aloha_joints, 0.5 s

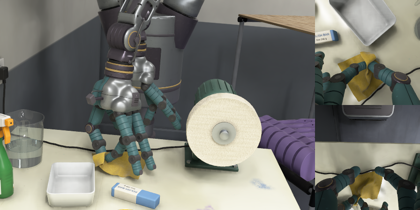R joints -22 58 -9 111 -42 18 -34, 596 -2 883, 6 0 -100, -2 100 0, 45, tips 0 -38 232, 37 164 206, 0 35 234, -37 164 207. L joints -15 69 -5 83 -29 25 99, 779 -47 853, 15 -8 -99, -49 -87 0, 0, tips 0 16 232, 37 -139 226, 0 -11 235, -37 -138 227. Torso joints 235. Camera 1904 126 1406, -95 -3 -33, -5 100 8
[-0.257, 1.208, -0.084, 1.450, -0.514, 0.442, 1.724, 0.00, 0.000, 0.016, 0.232, 0.037, -0.139, 0.226, 0.000, -0.011, 0.235, -0.037, -0.138, 0.227, -0.378, 1.009, -0.161, 1.938, -0.735, 0.322, -0.602, 0.22, 0.000, -0.038, 0.232, 0.037, 0.164, 0.206, 0.000, 0.035, 0.234, -0.037, 0.164, 0.207, 0.235]

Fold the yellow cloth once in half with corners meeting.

[-0.281, 1.151, -0.134, 1.578, -0.533, 0.261, 1.763, 0.00, 0.000, -0.005, 0.222, 0.037, -0.130, 0.230, 0.000, 0.023, 0.217, -0.037, -0.142, 0.224, -0.378, 1.009, -0.162, 1.938, -0.736, 0.320, -0.602, 0.22, 0.000, -0.038, 0.232, 0.037, 0.165, 0.206, 0.000, 0.035, 0.235, -0.037, 0.164, 0.206, 0.235]
